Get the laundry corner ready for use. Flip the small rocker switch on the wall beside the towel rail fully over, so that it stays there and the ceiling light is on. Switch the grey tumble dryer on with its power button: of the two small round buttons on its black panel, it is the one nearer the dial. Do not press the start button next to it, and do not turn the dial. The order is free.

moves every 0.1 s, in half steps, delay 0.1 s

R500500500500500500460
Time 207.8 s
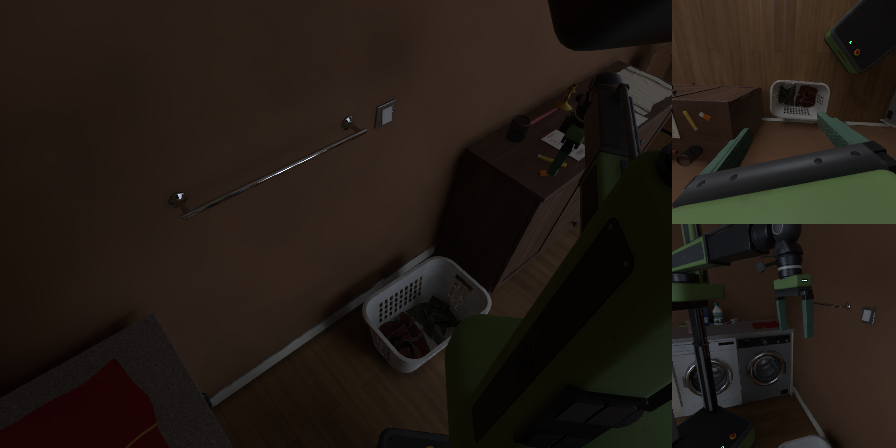C548 R672705503499600509441506420110e664639474

R495500503502496499460
R486500508504488500460
R474498518506476499460
R462498526509464499460
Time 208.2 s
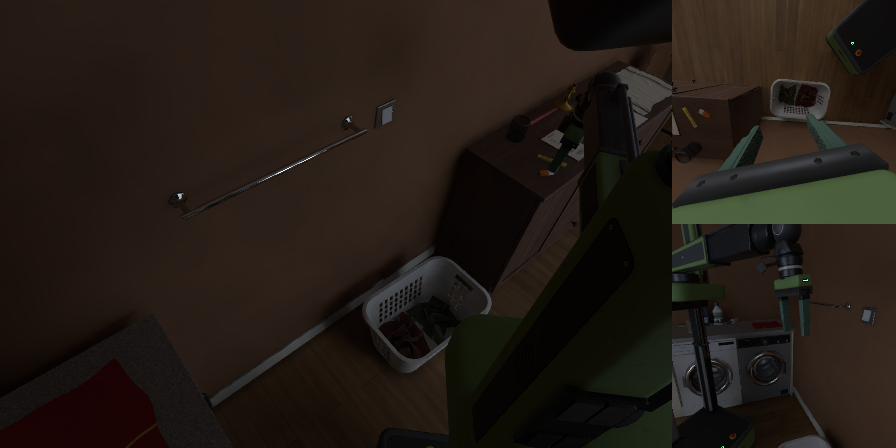C548 R671705504499599510444508418068e664639474

R453496531512458497460
R447496532512454497460
R444494535514452496468
R444494535514452496500
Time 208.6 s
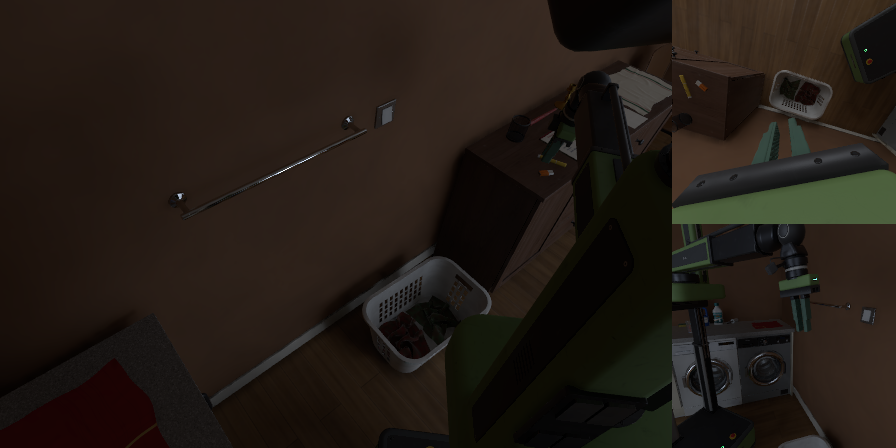C548 R663705509497599516464514408011e658639474

R443492533516452495500
R443492533516452495500
R442492531516452495500
R440492532515452493500
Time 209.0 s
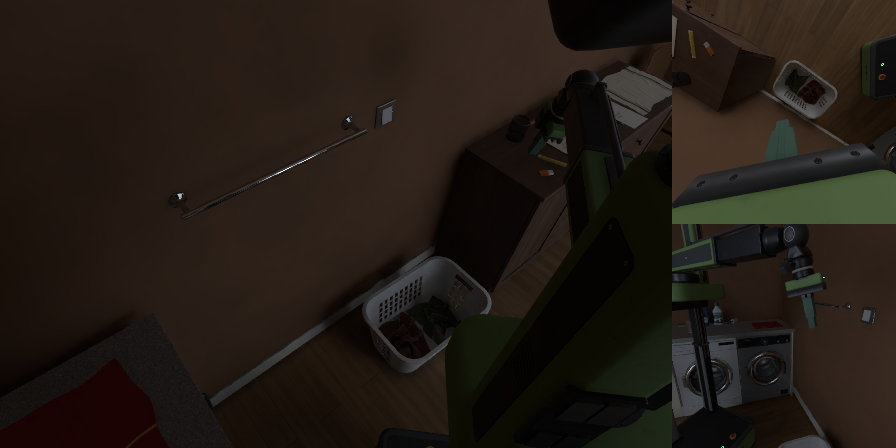C548 R654704514495597523491522403000e652639475

R440492532515452493500
R440492532515454493500
R440490532516454492500
R439490530516454492500
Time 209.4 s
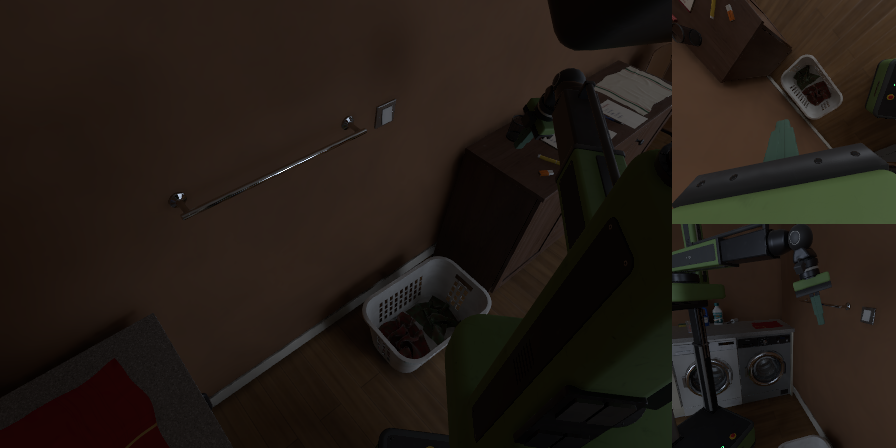C548 R644703519491595529518530406000e645639476

R439488530516452492500
R436488530518452491500
R436488530518454491500
R435488528518454491500
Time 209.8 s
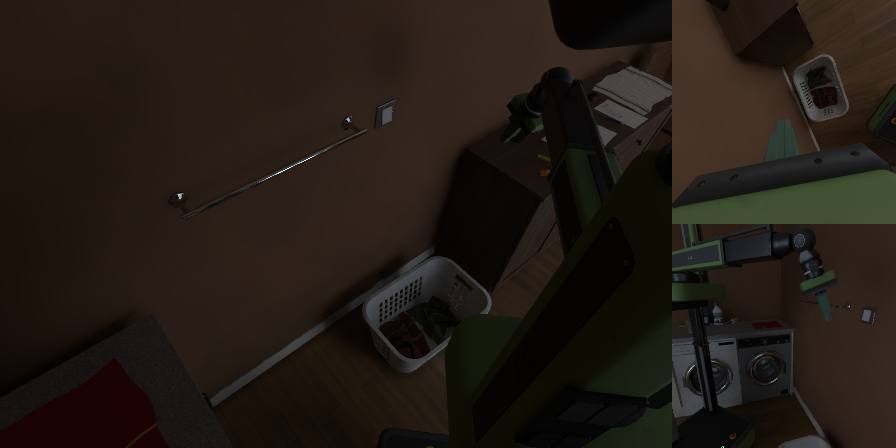C548 R634701524487593535544537418000e639639476

R435488528518454491500
R435486528520454490500
R435486528520456490500
R434484526520456490500
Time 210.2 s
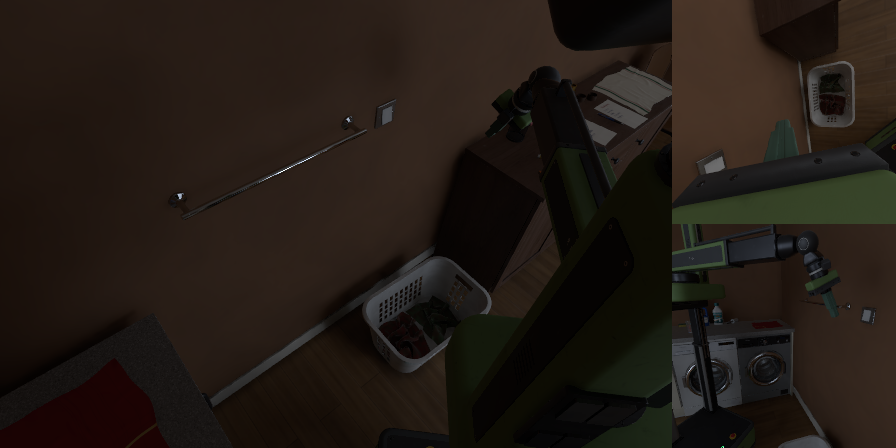C548 R624699529483590540565541436000e632639477

R431484526520456487500
R433484525520456487500
R430484524520456487500
R432484523520456487500
